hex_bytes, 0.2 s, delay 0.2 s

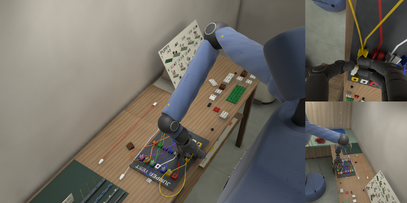R 191 1423 1091, 31 91 28, -87 14 48, 6, tips 0 -15 159, 15 12 159, -15 14 162. Base. Camera 1445, -1 69 72, 100 1 0

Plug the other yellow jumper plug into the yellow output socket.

7D77EE81280B802818FFF800800800800800800800800800800800800
